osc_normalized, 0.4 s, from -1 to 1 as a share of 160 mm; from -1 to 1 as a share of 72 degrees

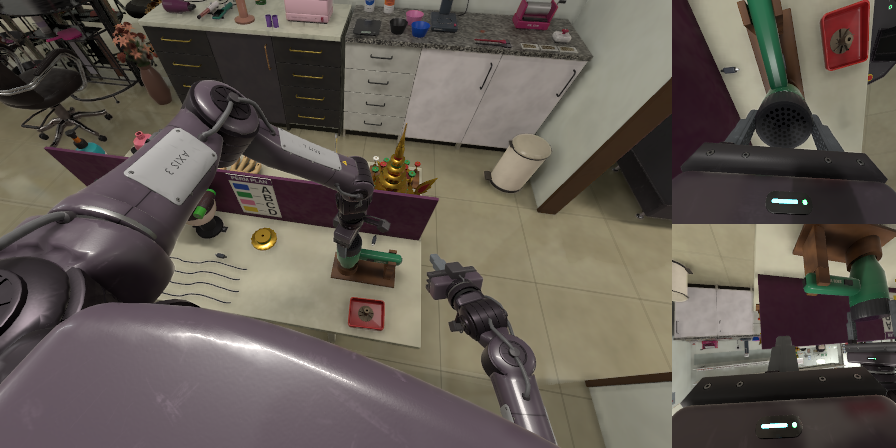R 512 -92 234, 75 44 -50, -51 86 0, 0. L 509 143 169, 0 0 -100, -100 10 0, 74. Base. Camera 122 26 883, 51 21 -84, 38 -93 0

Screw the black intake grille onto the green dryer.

[0.000, 0.002, 0.000, 0.000, 0.000, 0.000, 1.00, 0.003, -0.001, 0.012, 0.000, 0.001, 0.034, -0.16, 0.000, 0.000, 0.000]
